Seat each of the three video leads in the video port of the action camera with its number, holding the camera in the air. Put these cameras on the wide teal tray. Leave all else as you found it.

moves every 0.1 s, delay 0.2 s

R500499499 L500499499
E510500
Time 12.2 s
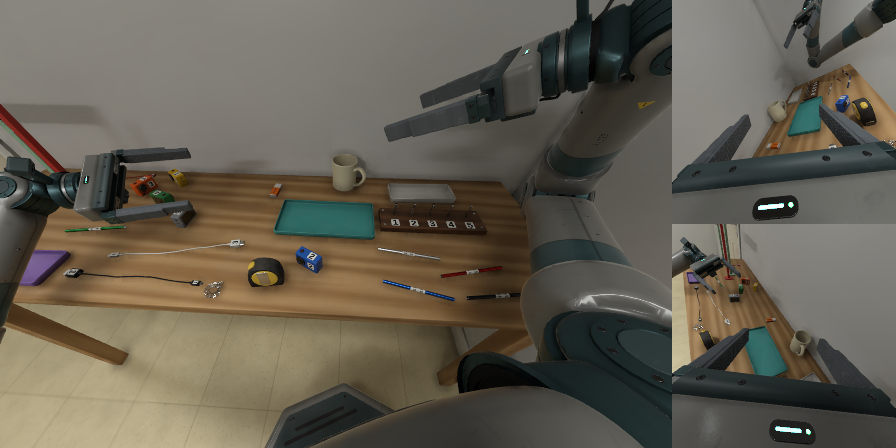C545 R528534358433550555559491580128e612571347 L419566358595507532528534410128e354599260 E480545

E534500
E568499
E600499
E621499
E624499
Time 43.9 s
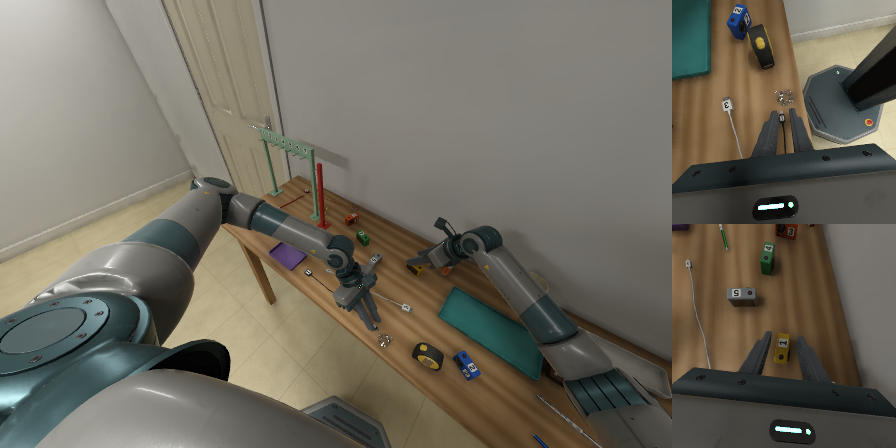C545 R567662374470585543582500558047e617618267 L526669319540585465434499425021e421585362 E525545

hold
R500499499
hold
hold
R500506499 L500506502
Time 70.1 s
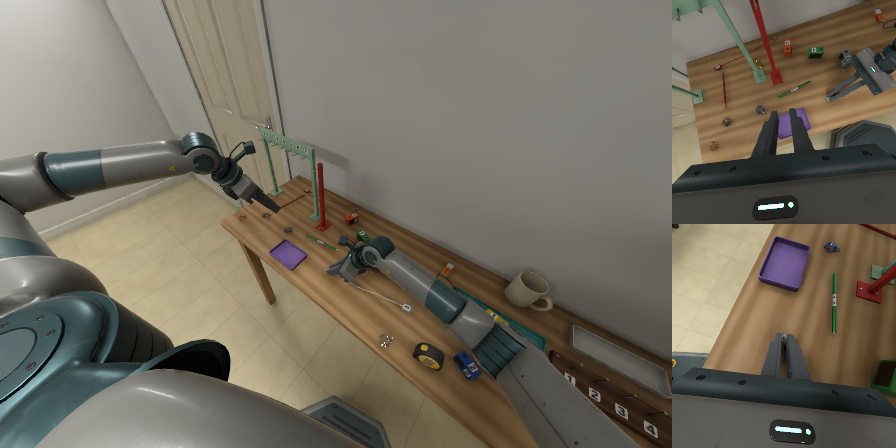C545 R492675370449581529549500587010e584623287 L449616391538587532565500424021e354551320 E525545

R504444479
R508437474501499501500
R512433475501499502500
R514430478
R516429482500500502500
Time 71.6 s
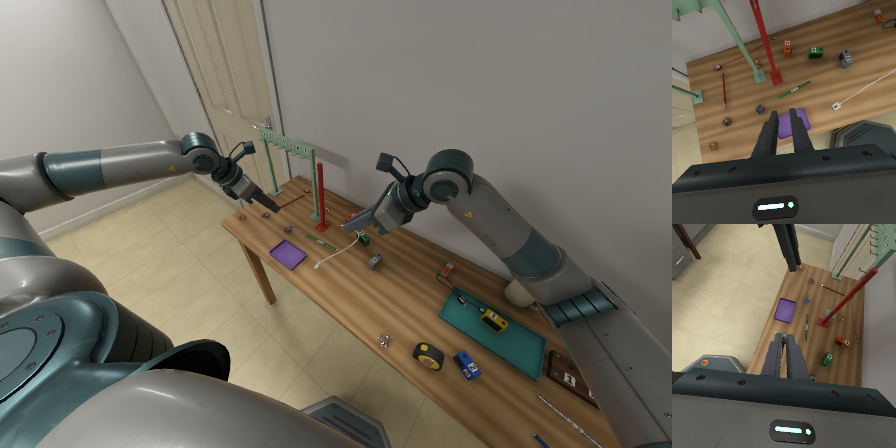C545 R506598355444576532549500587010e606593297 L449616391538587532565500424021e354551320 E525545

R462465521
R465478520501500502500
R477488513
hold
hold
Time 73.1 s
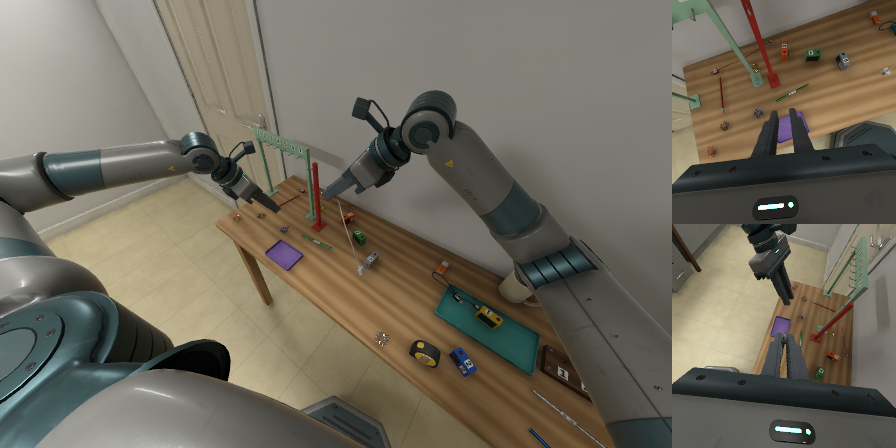C545 R493580363442575533549500587010e593579310 L450616391538586532565500424021e354551318 E525545

B500474440
B500477447
B500484461
B499492480
hold
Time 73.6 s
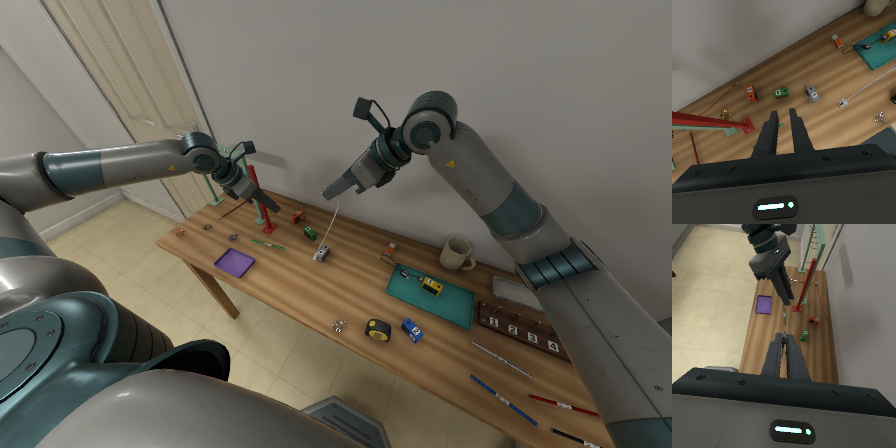C545 R492580363441574533549501587010e590579310 L448616391537587532565500424021e350551318 E525545

hold
hold
hold
hold
hold
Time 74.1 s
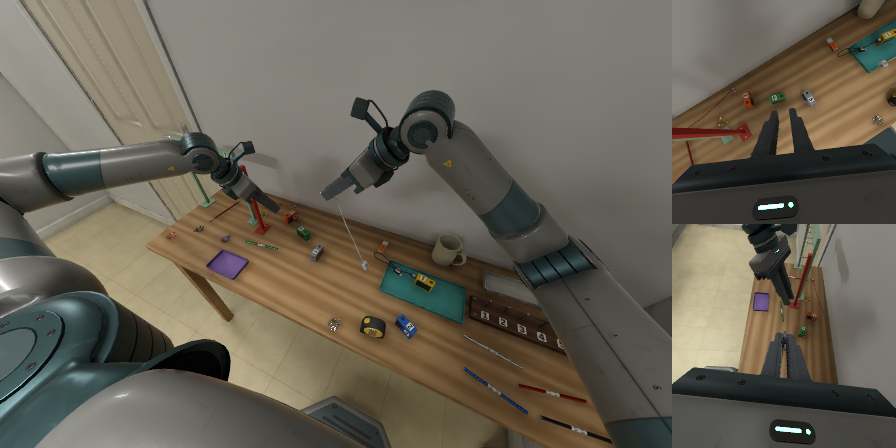C545 R493580363442574533549500587010e594579309 L449616391538587532565500424021e355551319 E525545

hold
hold
R499499499
hold
hold
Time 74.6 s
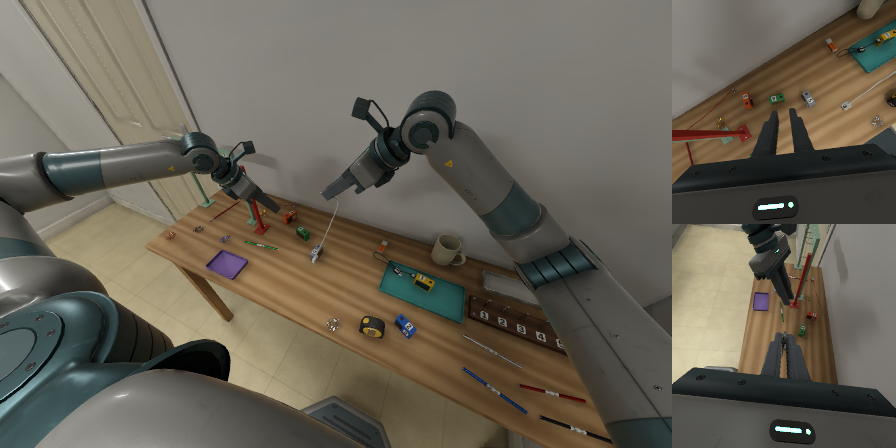C545 R493580363442574533549500587010e593579309 L449616391538587532565500424021e354551320 E525545

hold
L500506509498499502526
L500515520496498504500
L501527534493498507500
L502534544491497509500
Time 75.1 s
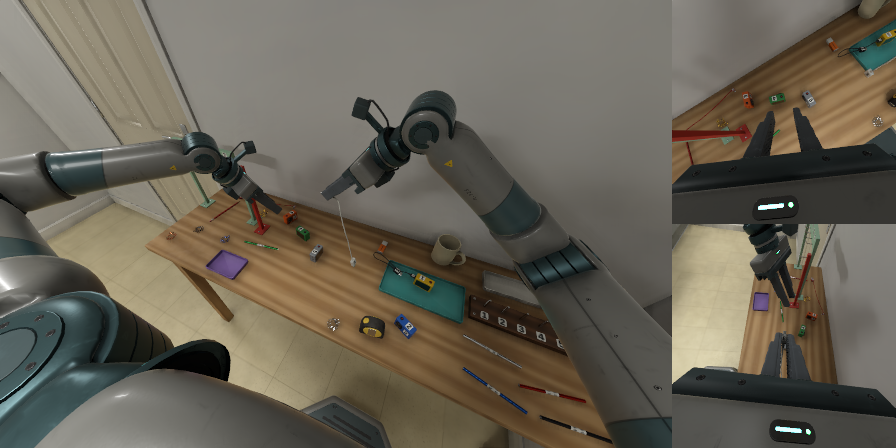C545 R493580363442574533549500587010e593579309 L449617392537587532565500424047e355551320 E525545

L502538550490496511500
L501539551490496512500
L500539551491496512500
L500539551491496512500e559510550
L500540551491496512500e564511548
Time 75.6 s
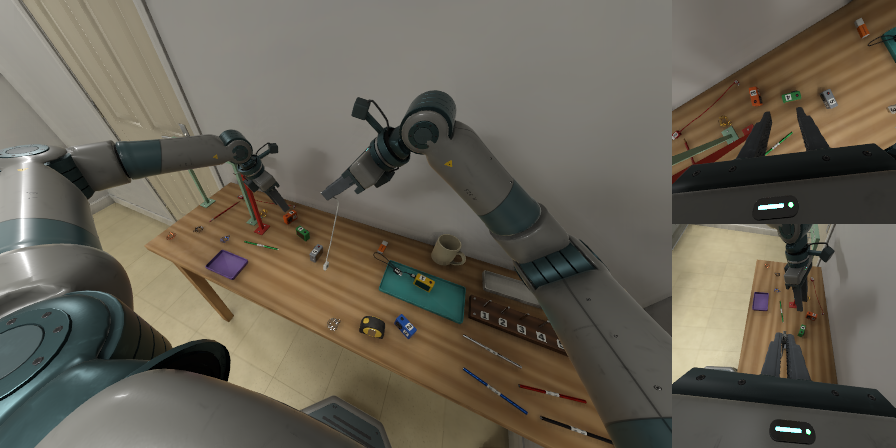C545 R493580363442574533549500587010e593579308 L449631411524595521568498427047e369553338 E525545

L501541550491496511500
L500543547491496511500
L500544543491496511500
L500541533494497509500
L500535523497498506500
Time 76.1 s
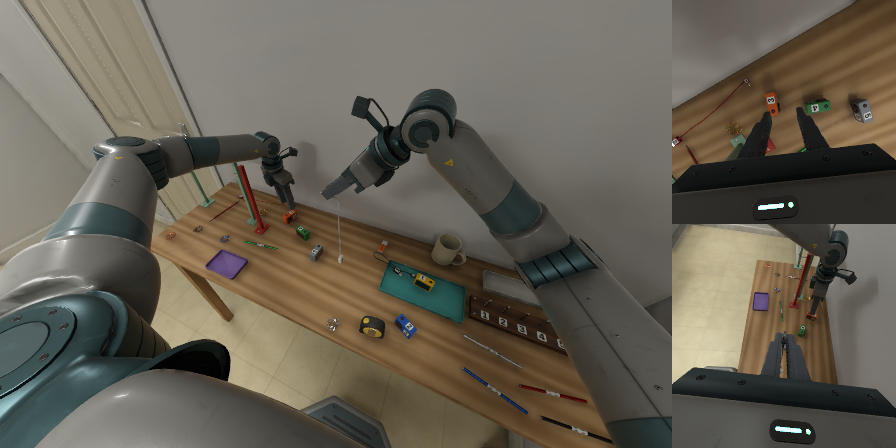C545 R492580363442574533549500587010e593579309 L449648431509599507572498431047e393558356 E525545

L500523512
hold
hold
hold
hold
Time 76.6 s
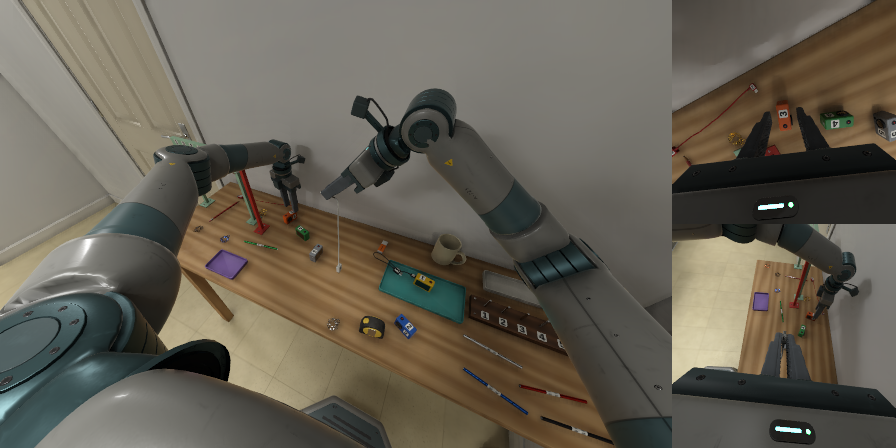C545 R492580363442574533549500587010e593578309 L449660439503600502574500433047e412566364 E525545

hold
hold
hold
L499506498
L498513498
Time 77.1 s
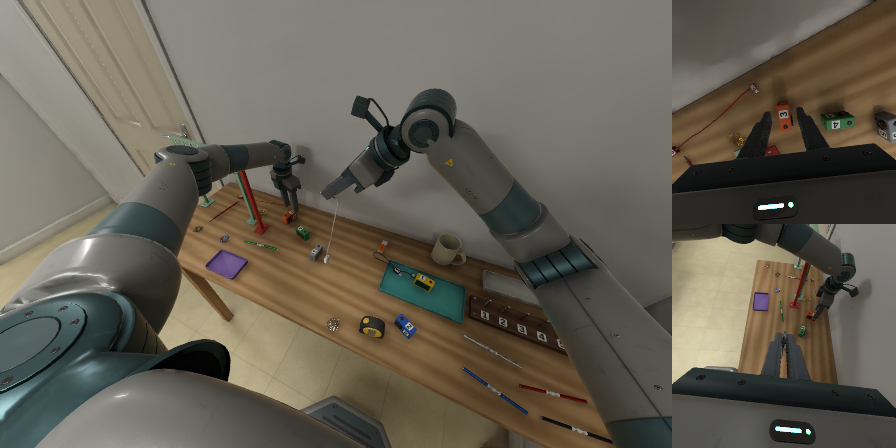C545 R492580363442574533549500587010e593579309 L449660440502600503574500433047e412566364 E525545

L498518498
L499516498
L499513498500501500500
L499509498
L499506498
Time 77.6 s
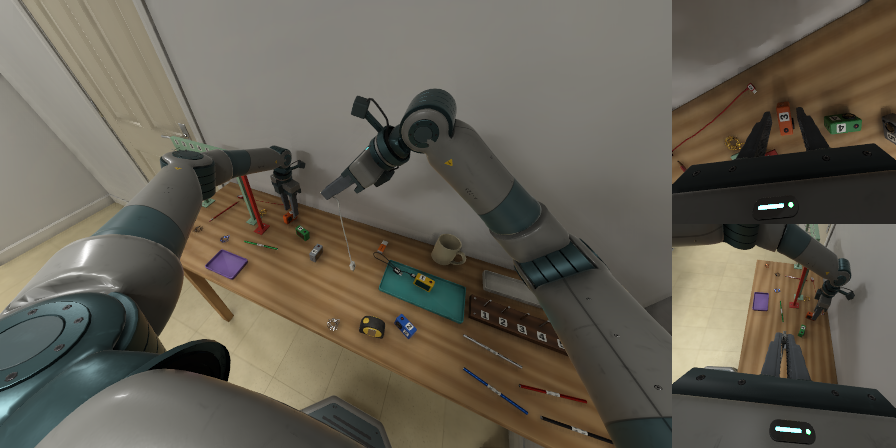C545 R492580363442574533549500587010e593578309 L448666439502600503574500433047e414569364 E525545

L500503498
hold
hold
L500499498500500500460
L500499498500500500460
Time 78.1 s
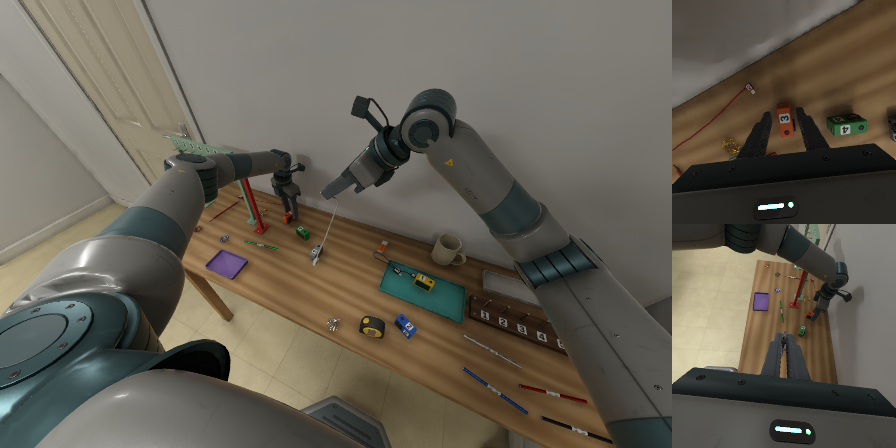C545 R492580363442574533549500587010e593578309 L448668439502600503573500432047e414571364 E525545

L500499498500500500471
hold
hold
hold
hold
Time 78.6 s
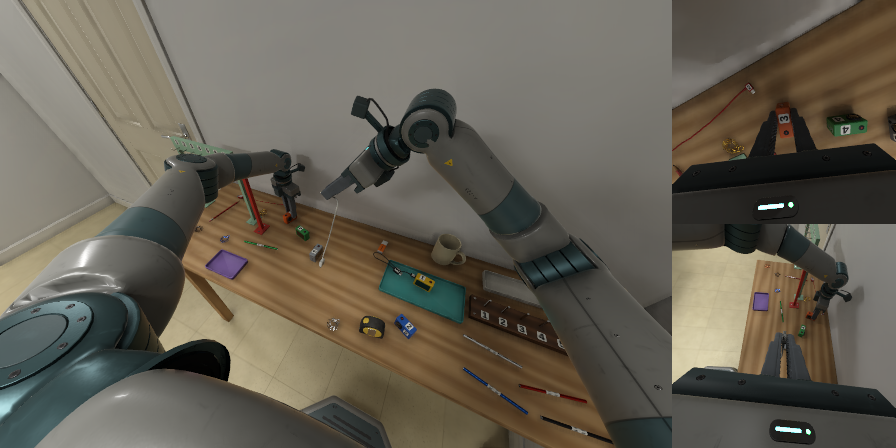C545 R492580363442574533549500587010e593579309 L448668439502600503573500432025e414571364 E525545

hold
hold
R504499497499500504500 L501485498
R507498497498499509500 L501471498
R512497495497499516500 L501457499503503501500
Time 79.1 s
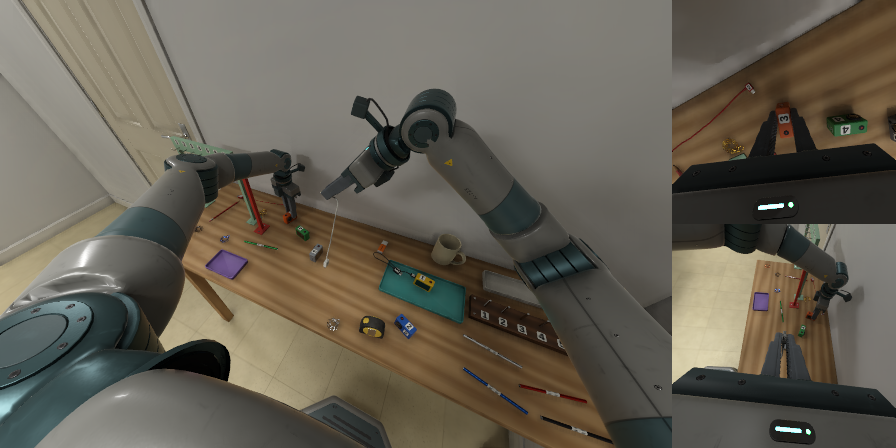C545 R492580363441574533549500587010e593579309 L448668439502600502573500432025e414571364 E525545

R515496494497498520500 L502450499506507501500
R518496493496498523500 L504450497510513502500
R518496494496498524500 L507452496512516502500
R519496495495498524500 L511456494514519503500
R519495495495498524500 L515459492514520503500e478478492
